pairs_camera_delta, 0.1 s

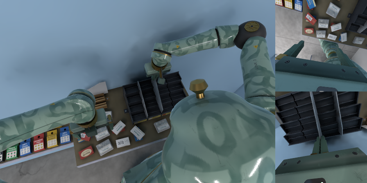R 82 -69 858, -6 39 92, -95 25 -17, 2. L -157 147 643, -1 52 85, 95 -26 17, 110. Base. Camera 869, 3 -48 -87

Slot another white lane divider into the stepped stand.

R: position x=-1 y=-2 z=+1 rotation rx=+0.1 ry=+0.0 rz=+0.0 grip=-2 | L: position x=+0 y=+0 z=+0 | base forward=+0 left=+0 turn_left=+0.0
